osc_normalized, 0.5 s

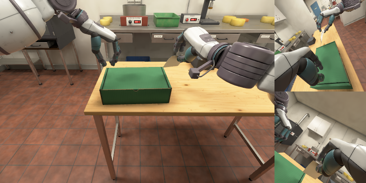R 768 -166 214, 73 15 -67, 65 15 74, 15, tips 21 40 154, 30 75 154, 6 75 154. L 795 124 165, 0 -1 -100, -38 93 -1, 14, tips 21 -41 153, 30 -75 154, 5 -75 154. Base. Head 0 37. Camera 263 0 411, 80 0 -61, 0 -100 0

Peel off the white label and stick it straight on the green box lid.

[0.038, 0.397, -0.043, 0.024, -0.139, -0.143, 0.73, 0.000, 0.000, 0.000, 0.000, 0.000, 0.000, 0.000, 0.000, 0.000, 0.333, 0.009, 0.005, 0.001, 0.005, -0.048, 0.76, 0.000, 0.000, 0.000, 0.000, 0.000, 0.000, 0.000, 0.000, 0.000, 0.000, 0.000, 0.000, 0.000, 0.000]
